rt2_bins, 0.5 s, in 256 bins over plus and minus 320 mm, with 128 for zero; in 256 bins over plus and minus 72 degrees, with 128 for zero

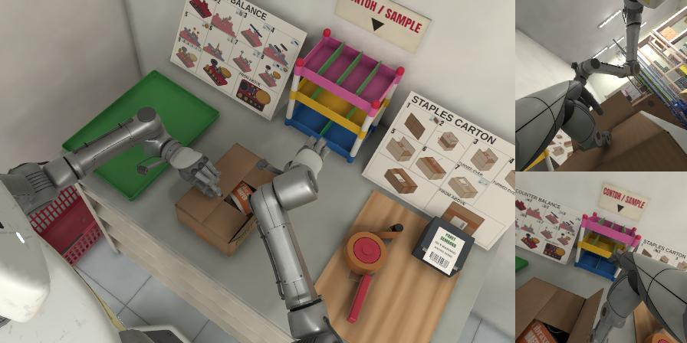R 668 -21 1037, 8 30 -95, 99 5 10, 104, tips 6 -38 115, 25 142 112, 6 143 112, -11 143 108. L 515 109 959, 4 -83 -56, -3 56 -83, 22, tips 14 -24 134, 17 -78 135, 7 -47 80, -11 -43 71. Base. Camera 123 -284 2024, 42 28 -86, 64 -76 6

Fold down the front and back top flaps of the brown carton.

0 134 123 128 131 129 128 0 128 128 128 128 128 128 128 128 128 128 128 128 128 128 128 128 128 128 163 127 129 128 128 128 128 128 128 128 128 128 128 128 128 128
